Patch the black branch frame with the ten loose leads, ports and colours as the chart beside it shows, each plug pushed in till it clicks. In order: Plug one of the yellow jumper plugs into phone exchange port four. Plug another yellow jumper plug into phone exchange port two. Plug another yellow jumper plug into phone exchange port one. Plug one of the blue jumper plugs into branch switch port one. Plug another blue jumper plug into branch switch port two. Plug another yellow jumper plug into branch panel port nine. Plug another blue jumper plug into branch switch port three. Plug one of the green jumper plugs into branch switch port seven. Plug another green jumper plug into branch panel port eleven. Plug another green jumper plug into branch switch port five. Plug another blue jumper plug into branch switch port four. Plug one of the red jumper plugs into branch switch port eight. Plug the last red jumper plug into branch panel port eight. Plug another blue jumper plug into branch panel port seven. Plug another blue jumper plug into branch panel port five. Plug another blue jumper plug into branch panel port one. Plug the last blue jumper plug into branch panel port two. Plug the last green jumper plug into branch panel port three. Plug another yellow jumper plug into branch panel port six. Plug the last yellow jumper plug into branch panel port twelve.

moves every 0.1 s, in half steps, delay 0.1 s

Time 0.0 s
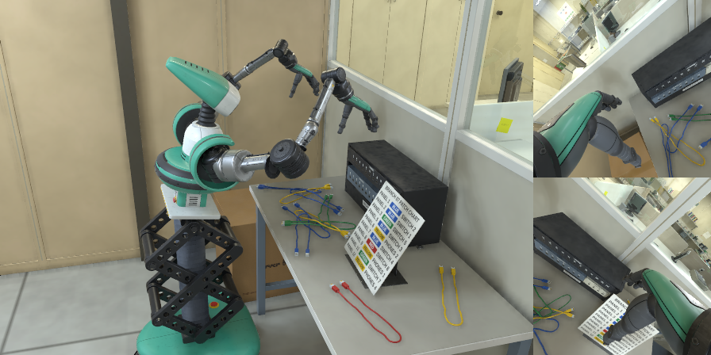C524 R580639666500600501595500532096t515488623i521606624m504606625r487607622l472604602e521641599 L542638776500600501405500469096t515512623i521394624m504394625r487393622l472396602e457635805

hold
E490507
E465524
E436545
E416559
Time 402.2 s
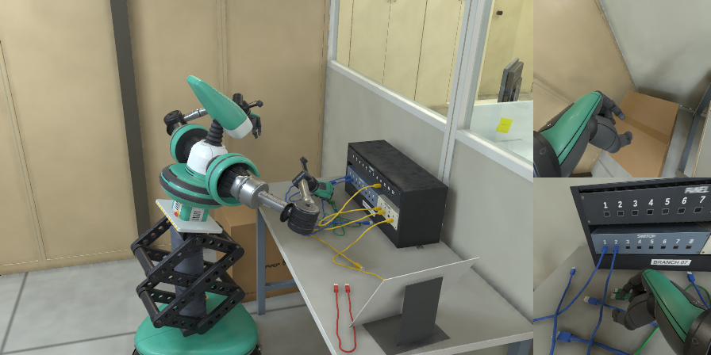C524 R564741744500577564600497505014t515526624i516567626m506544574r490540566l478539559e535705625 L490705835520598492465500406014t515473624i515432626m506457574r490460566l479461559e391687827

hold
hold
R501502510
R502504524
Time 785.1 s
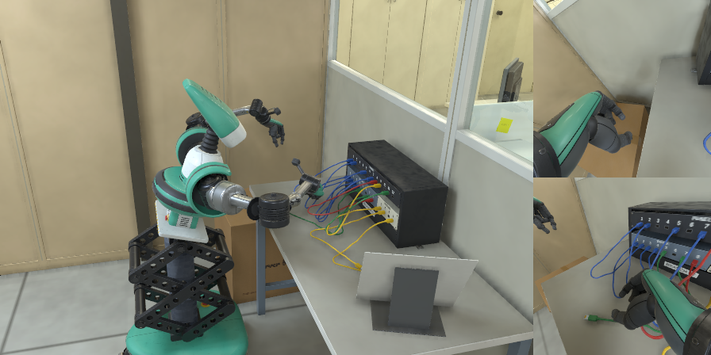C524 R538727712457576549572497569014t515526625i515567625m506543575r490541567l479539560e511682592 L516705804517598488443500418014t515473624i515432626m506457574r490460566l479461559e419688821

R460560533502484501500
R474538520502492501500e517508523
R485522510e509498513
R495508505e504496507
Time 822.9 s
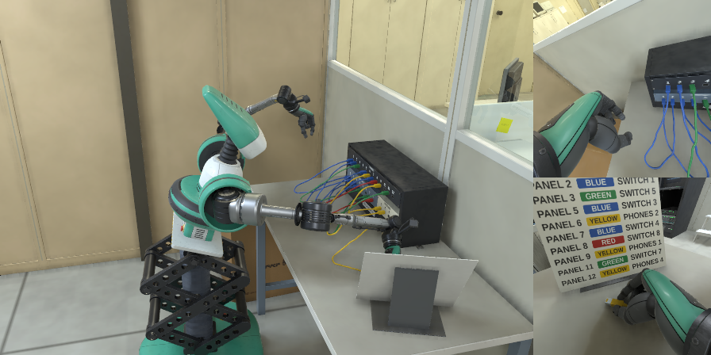C524 R620751593547577456435497424002t516534625i516558626m506544573r490540565l479539558e543690599 L548682771516598487434500425014t515474624i515433625m507457574r490460566l479461559e460677798

Rt501524490i505475489m500500497r500500497l501501498
Rm500500497l501500498
R498502500m500500497r500500497l500500498
R495496503m501500497r500500497l500500498
R491488509
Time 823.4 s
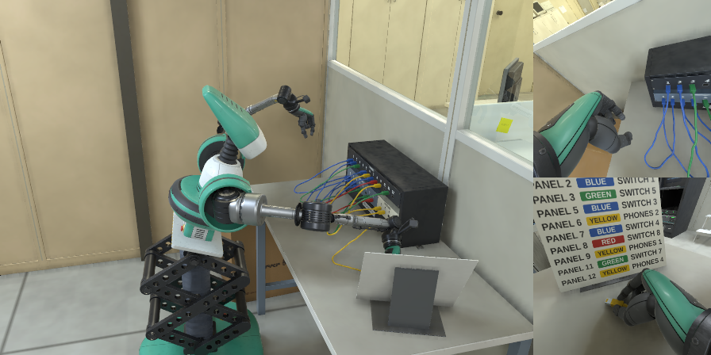C524 R620751593547576456435497424001t516535624i516557626m506544568r490540560l479539554e543690599 L548682771516598487434500425014t515474624i515433625m507457574r490460566l479461559e460677798

R483472520500496500500t501521492i504479491m500500497r500501498l500501498
R477456533500492500500t501514496i503486495m500500497r500501498l500501498
R474442553500484500500t501513496i502487495
R475434569500474500500t501516495i502485494m500501497r500501499l500501499
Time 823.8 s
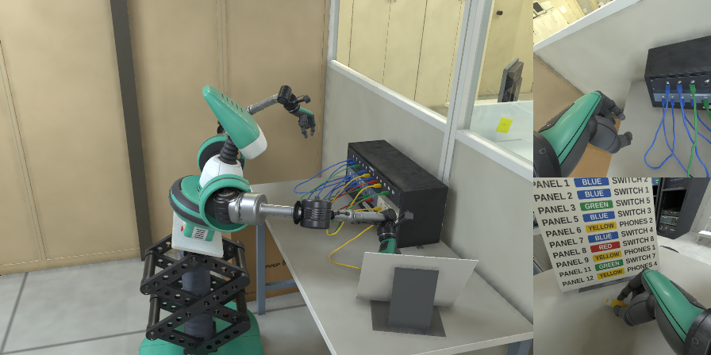C524 R616745598549577458438497422002t515534624i516558626m507545565r490541557l479541552e542686596 L548682771516598487434500425014t515474624i515433625m507457574r490460566l479461559e460677798

R478428590500462500500t502519493i503482493
R482426602500454502500t502521492i503480492r499501499l500501499
R481428612500452502500t503523491i504478491r499501499
R480430616500452500500t503525490i505476489r500502499
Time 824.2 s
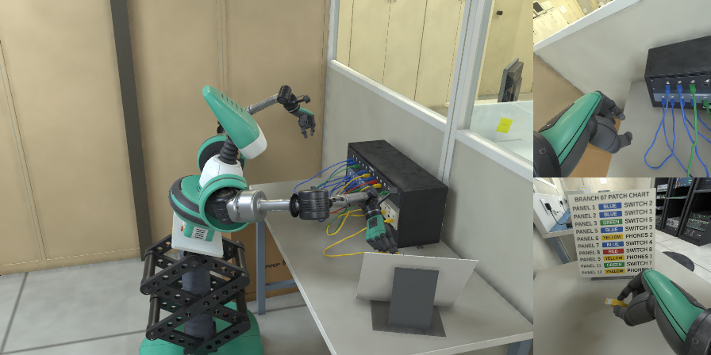C524 R612730618558577473462496407002t515535624i516558626m507546562r490541556l478542551e540677594 L548682771516598487434500425014t515474624i515433625m507457574r490460566l479461559e460677798

R478432618500452500500e492440527
R474434617500454500500t503521492i504479491e487436532
R470436617500456500500t502519493i503481492e489446535
R470444615500458500500t502517495i503484494
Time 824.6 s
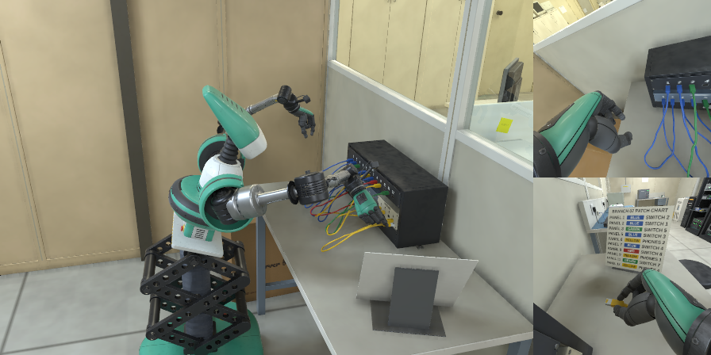C524 R607716643564576494495496400002t515534624i516557626m507546562r490543556l478542551e538665599 L548682771516598487434500425014t515474624i515433625m507457574r490460566l479461559e460677798

R482448604500462500500t502515495i503486495
R492464590500468500500t502517494i503484494
R508476568500478500500t503520493i503481493
R517490545500486500500t502512496i501488496
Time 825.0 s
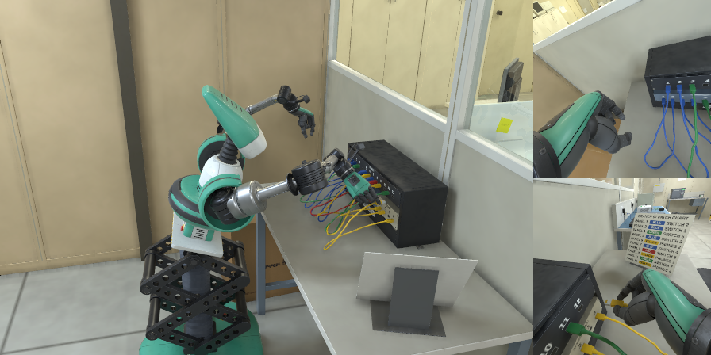C524 R604707664564576510521496402002t515534624i517558626m507546562r490543556l478542551e537660606 L548682771516598487434500425014t515474624i515433625m507457574r490460566l479461559e460677798

R521500523t502513496i501487495r499500500
R517502509t502512497i501488496
R510502503
Rt502513496
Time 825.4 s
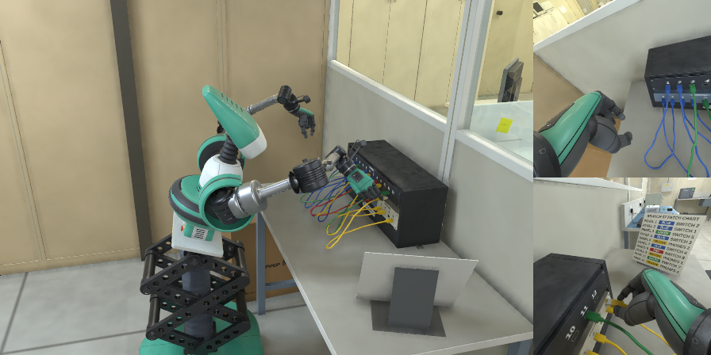C524 R608706669563576512524496403003t515534625i516558626m507545562r490543556l478542551e538660611 L548682771516598487434500425014t515474624i515433625m507457574r490460566l479461559e460677798

hold
hold
hold
hold
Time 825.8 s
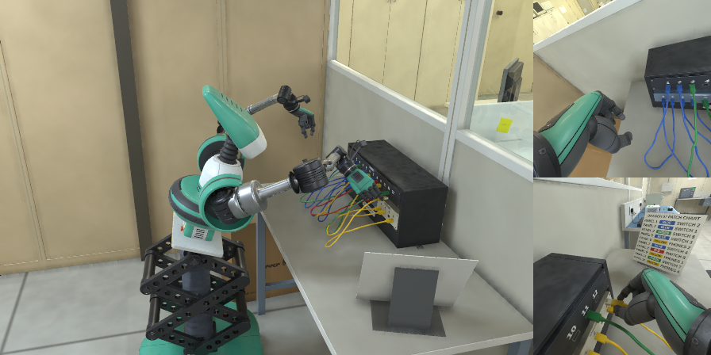C524 R608707669563576513524496403002t515535625i516558626m507545562r490543556l478542551e538660611 L548682771516598487434500425014t515474624i515433625m507457574r490460566l479461559e460677798

hold
hold
hold
hold
